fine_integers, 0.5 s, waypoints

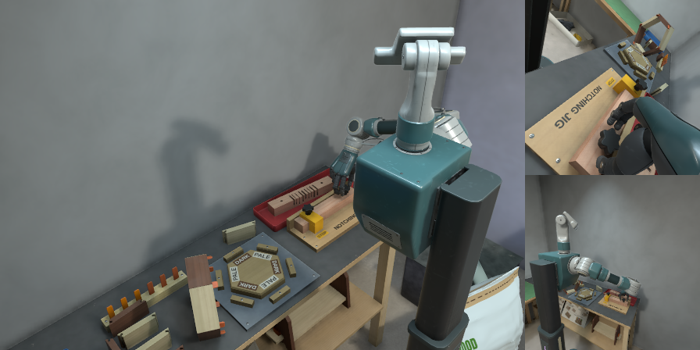R 475 -324 82, 0 0 -100, -15 99 0, 49, tips 15 14 125, 24 78 125, 6 78 125, -10 40 66, -21 39 60. Base. Camera -411 814 1186, 62 -52 -59, -67 -74 -5
47533,-32420,8206,-2432,31295,11,4888,1515,1434,12464,2374,7796,12513,613,7848,12538,-992,4015,6610,-2116,3899,5977,0,0,0

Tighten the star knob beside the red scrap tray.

47797,-32293,8152,-10752,29522,-84,3142,1537,2365,12465,2374,6919,12513,610,6840,12537,-993,3995,6529,-2091,3891,5982,0,0,0
